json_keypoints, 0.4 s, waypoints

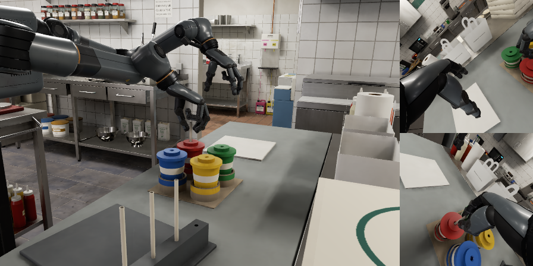R 584 192 157, 1 1 -100, 90 43 1, 10, tips 25 37 123, 25 62 123, 6 66 123, -13 40 63. L 610 407 241, -1 -1 -100, -98 17 1, 92, tips 17 8 123, 29 -101 125, 6 -101 125, -13 -40 66. Camera 923 -662 392, -33 91 -26, 94 34 1
{"right": {"points": [582.9, 190.5, 276.6, 570.3, 185.4, 156.4, 597.6, 198.6, 156.8], "thumb": [24.6, 37.2, 122.6], "index": [24.9, 62.3, 123.0], "middle": [5.6, 65.9, 123.4], "ring": [-13.2, 40.1, 63.2]}, "left": {"points": [611.1, 407.7, 360.9, 554.9, 416.6, 241.4, 665.3, 397.2, 240.5], "thumb": [16.8, 7.8, 123.5], "index": [28.5, -100.7, 124.8], "middle": [5.6, -100.9, 124.6], "ring": [-13.1, -40.2, 66.4]}}

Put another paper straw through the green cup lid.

{"right": {"points": [589.8, 171.7, 306.6, 571.9, 164.1, 186.3, 609.8, 182.4, 186.9], "thumb": [18.4, 27.8, 123.6], "index": [24.9, 65.3, 124.0], "middle": [5.6, 66.9, 124.4], "ring": [-13.2, 40.0, 66.2]}, "left": {"points": [610.5, 407.6, 361.7, 554.3, 417.1, 242.1, 664.7, 397.3, 241.3], "thumb": [16.9, 7.8, 123.7], "middle": [5.6, -100.9, 124.5], "ring": [-13.3, -40.3, 66.3]}}
